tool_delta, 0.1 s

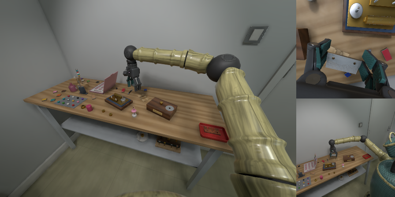R -104 348 656, 0 100 0, -66 0 75, 79. Head -2 35. Camera 468, 0 57 82, 100 0 0

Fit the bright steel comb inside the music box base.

R551520500500500493492
